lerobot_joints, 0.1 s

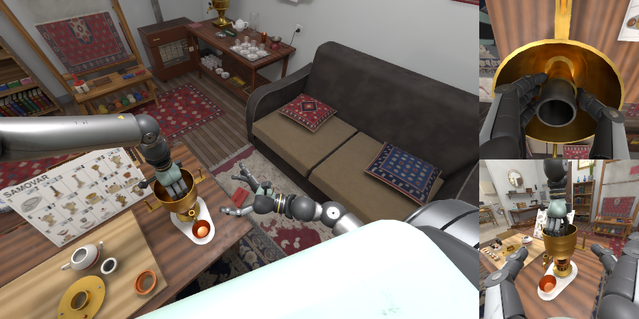R joints -28 30 -2 120 -37 12 108, 410 -95 309, 58 81 -8, 81 -58 0, 103, tips 0 -61 145, 23 102 130, 0 60 147, -23 102 129. L joints 95 15 -123 86 -58 8 0, 540 86 228, -2 -1 -100, 95 31 -2, 51, tips 0 33 145, 23 -27 146, 0 -35 147, -23 -25 146. Torso joints 898. Base. Head -19 53. Camera 123 -29 875, 57 -20 -80, -33 -94 0
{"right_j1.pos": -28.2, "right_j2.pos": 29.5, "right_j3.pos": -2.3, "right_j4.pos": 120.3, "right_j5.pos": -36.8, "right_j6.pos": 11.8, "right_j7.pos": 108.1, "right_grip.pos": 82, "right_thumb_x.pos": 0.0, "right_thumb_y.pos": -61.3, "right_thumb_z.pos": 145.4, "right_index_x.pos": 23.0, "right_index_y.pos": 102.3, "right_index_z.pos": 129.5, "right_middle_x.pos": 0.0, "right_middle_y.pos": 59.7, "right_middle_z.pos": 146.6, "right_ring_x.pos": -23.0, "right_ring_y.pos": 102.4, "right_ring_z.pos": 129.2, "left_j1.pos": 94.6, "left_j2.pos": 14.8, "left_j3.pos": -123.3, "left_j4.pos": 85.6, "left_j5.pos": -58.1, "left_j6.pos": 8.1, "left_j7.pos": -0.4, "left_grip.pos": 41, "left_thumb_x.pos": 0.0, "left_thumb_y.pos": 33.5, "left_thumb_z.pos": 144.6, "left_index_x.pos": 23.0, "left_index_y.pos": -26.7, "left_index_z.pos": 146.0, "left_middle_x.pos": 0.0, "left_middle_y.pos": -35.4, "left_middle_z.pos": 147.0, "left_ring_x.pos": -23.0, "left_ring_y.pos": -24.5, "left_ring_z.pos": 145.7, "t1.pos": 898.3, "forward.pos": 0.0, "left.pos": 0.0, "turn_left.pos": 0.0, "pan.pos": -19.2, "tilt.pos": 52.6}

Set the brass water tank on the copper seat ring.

{"right_j1.pos": -28.2, "right_j2.pos": 29.5, "right_j3.pos": -2.3, "right_j4.pos": 120.3, "right_j5.pos": -36.8, "right_j6.pos": 11.9, "right_j7.pos": 108.0, "right_grip.pos": 82, "right_thumb_x.pos": 0.0, "right_thumb_y.pos": -61.4, "right_thumb_z.pos": 145.3, "right_index_x.pos": 23.0, "right_index_y.pos": 101.5, "right_index_z.pos": 129.8, "right_middle_x.pos": 0.0, "right_middle_y.pos": 59.6, "right_middle_z.pos": 146.4, "right_ring_x.pos": -23.0, "right_ring_y.pos": 103.2, "right_ring_z.pos": 128.7, "left_j1.pos": 91.9, "left_j2.pos": 13.9, "left_j3.pos": -124.0, "left_j4.pos": 83.2, "left_j5.pos": -56.5, "left_j6.pos": 6.8, "left_j7.pos": -1.4, "left_grip.pos": 29, "left_thumb_x.pos": 0.0, "left_thumb_y.pos": 2.3, "left_thumb_z.pos": 134.5, "left_index_x.pos": 23.0, "left_index_y.pos": -11.2, "left_index_z.pos": 141.8, "left_middle_x.pos": 0.0, "left_middle_y.pos": -10.5, "left_middle_z.pos": 141.0, "left_ring_x.pos": -23.0, "left_ring_y.pos": -11.5, "left_ring_z.pos": 141.7, "t1.pos": 898.7, "forward.pos": 0.0, "left.pos": -0.1, "turn_left.pos": 0.0, "pan.pos": -19.2, "tilt.pos": 52.6}
